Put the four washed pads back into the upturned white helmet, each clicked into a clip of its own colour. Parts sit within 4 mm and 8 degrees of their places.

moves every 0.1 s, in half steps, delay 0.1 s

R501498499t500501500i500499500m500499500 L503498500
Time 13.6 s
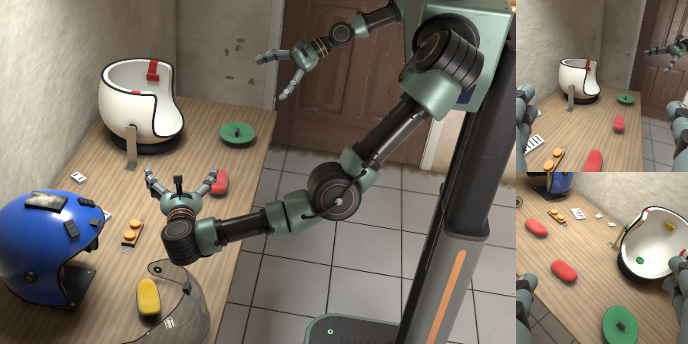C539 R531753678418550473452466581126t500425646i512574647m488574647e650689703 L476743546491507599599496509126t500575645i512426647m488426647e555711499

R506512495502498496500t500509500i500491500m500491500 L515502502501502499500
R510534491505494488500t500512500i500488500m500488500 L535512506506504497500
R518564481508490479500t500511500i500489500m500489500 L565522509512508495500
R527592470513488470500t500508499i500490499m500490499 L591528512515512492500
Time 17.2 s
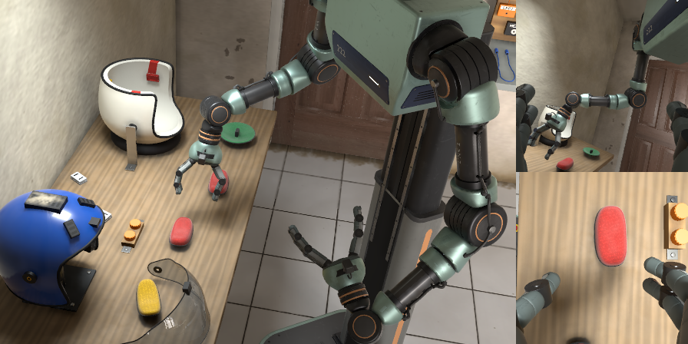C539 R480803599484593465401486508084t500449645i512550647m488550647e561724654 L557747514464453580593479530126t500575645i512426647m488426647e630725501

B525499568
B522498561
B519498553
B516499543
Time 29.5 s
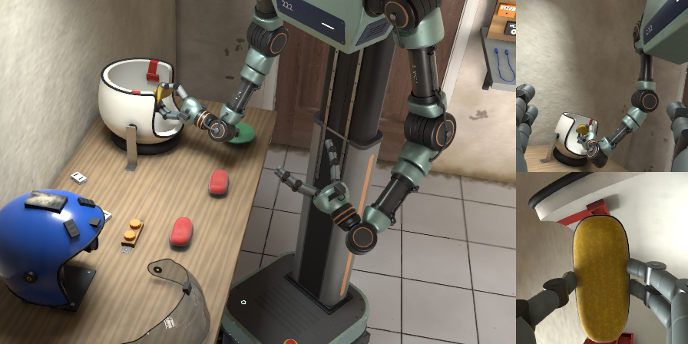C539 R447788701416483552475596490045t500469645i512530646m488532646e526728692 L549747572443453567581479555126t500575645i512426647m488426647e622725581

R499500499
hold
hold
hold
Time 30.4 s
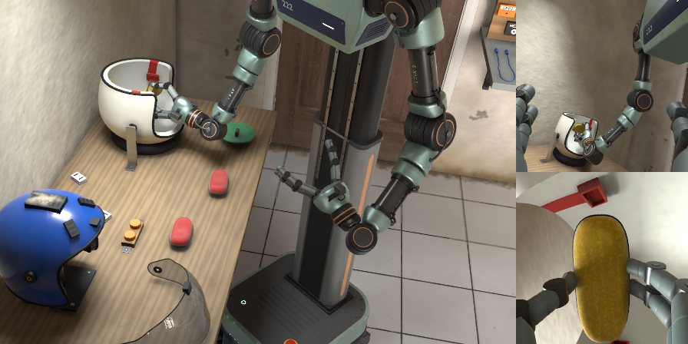C539 R437788701414482547476597495045t500469645i512530646m488532646e519728692 L549747572443453567581479555126t500575645i512426647m488426647e622725581

R397500523516484491500
R427500517510490493500
R454496512504494496500
R478496506
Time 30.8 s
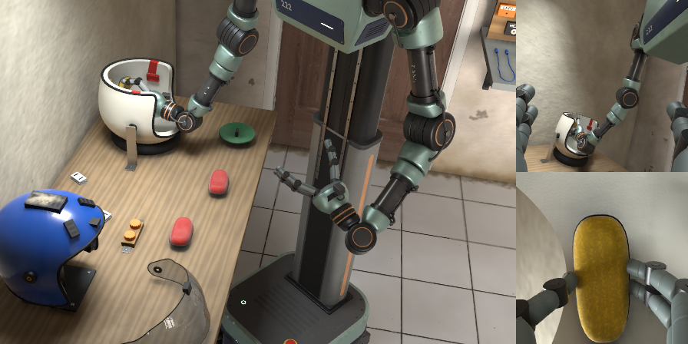C539 R415788705409481536481598504045t500469645i512530646m488532646e503727691 L549747572442453567581479555126t500575645i512426647m488426647e622725581

R487494504
R489496502
R486496502
R481496503
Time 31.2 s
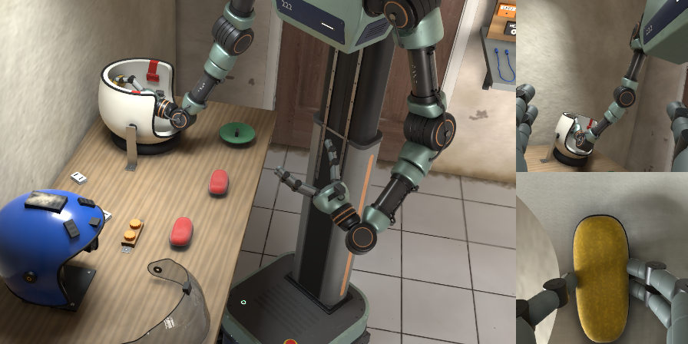C539 R412787706408482535482598504045t500469645i512530646m488532646e501727691 L549747572443453567581479555126t500575645i512426647m488426647e622725581

R477494504
R473492506
R470492506
hold
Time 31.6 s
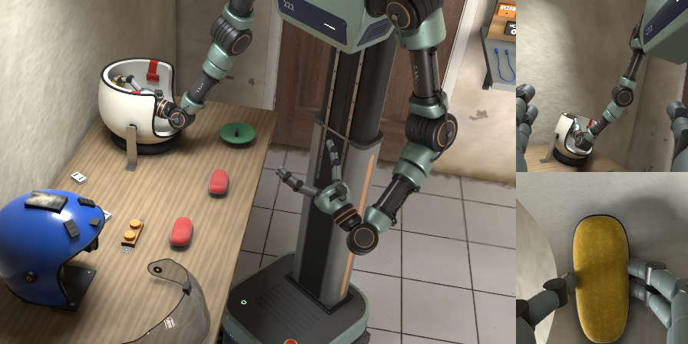C539 R411787706408483535483598504045t500469645i512531646m488532646e499727690 L550747572443453567581479555126t500575645i512426647m488426647e622725581

R477494504
R489494502
R499496501
R503498500
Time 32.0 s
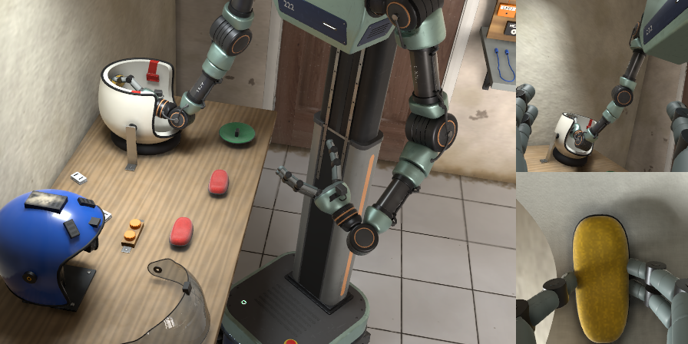C539 R411787706408483535483598504045t500469645i512530646m488532646e499727690 L550747572443453567581479555126t500575645i512426647m488426647e622725581

R507498499
R509498498
hold
hold
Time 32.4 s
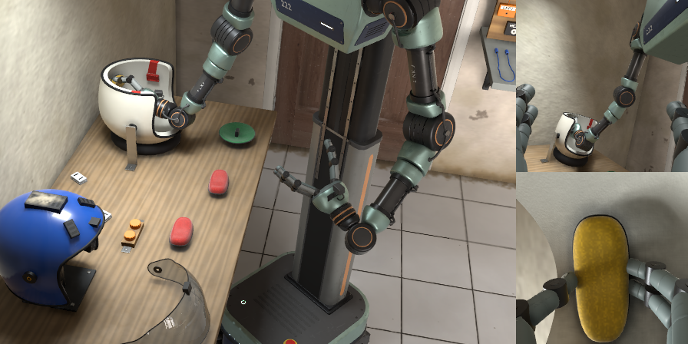C539 R411787706408482535483598504045t500469645i512530646m488531646e500727691 L548747573442453567581479555126t500575645i512426647m488426647e622725581

R506498500t500516496i500488498m500487498
Rt500499500i500499500m500499500
R509500498501500501500t500499500i500501500m500501500
R514500495t500497500i500502500m500502500
R523502493t500497500i500504500m500504500
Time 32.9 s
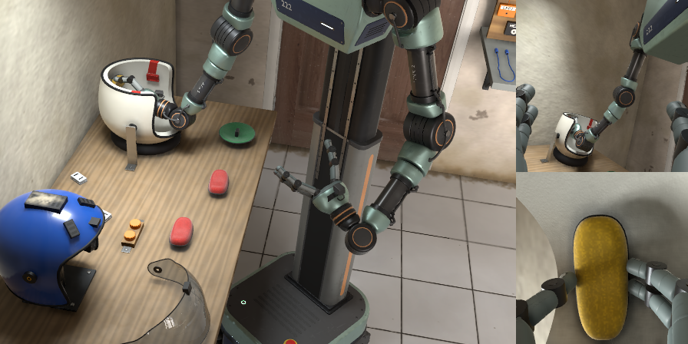C539 R412788705408482535482598504049t500467645i512532646m488533646e500727691 L549747572442453567581479555126t500575645i512426647m488426647e622725581

R532502493497502500500t500492500i500509500m500508500
R550502496489506502500t500492500i500509500m500508500
R570502497477514507500
R585502502463524512500
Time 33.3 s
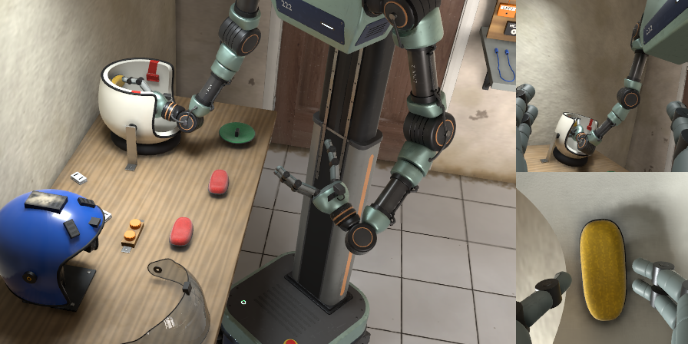C539 R420788704410483539481598499063t500459645i512539647m488540646e506728692 L549747572443453567581479555126t500575645i512426647m488426647e622725581

R588498505454532515500
R586500503448538517500i500501500
R579502499448540517500
R575506497448540517500
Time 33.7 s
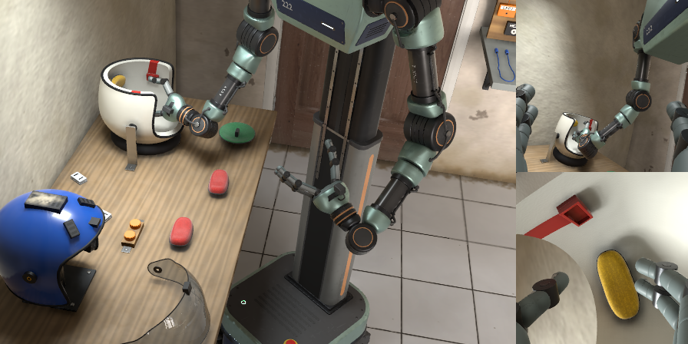C539 R438789705423492564468591473067t500458645i512541646m488541646e519728693 L549747572443453567581479555126t500575645i512426647m488426647e622725581

R572508497450542516500
R568510498450542516500t500499500
R568512501451542517500
R565514503452542516500
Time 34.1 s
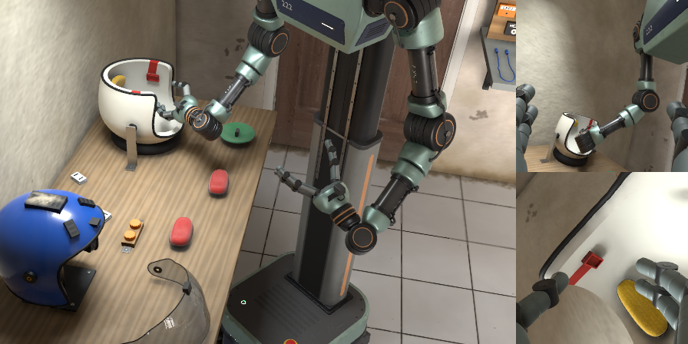C539 R454791705446512583447572455067t500457645i512541646m488541646e527727692 L549747572443453567581479555126t500575645i512426647m488426647e622725581

R565516503451542517500
R562518503451542517500
R563520505451542517500
R563522508452542516500
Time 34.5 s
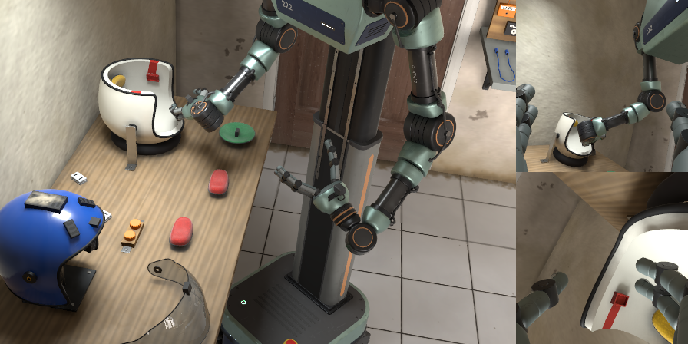C539 R468796706469538587425546453067t500457645i512541646m488541646e533726696 L549747572443453567581479555126t500575645i512426647m488426647e622725581

R563524508452542516500
R562526506451542514500
R561528507451542514500
R562528506451544514500
